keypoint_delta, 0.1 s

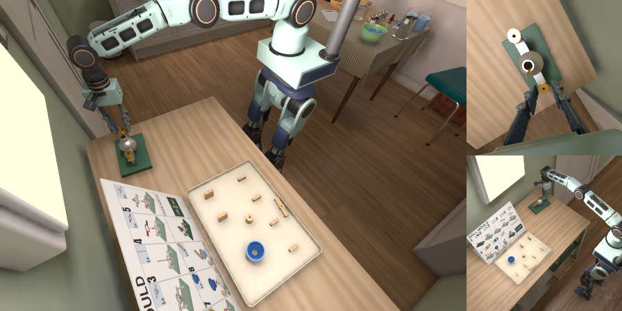R -399 592 562, -2 100 -1, -97 -2 -22, 34. Base. Camera 695, 2 80 60, 100 -3 0

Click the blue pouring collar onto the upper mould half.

R500500500492500519509500481 B500500500
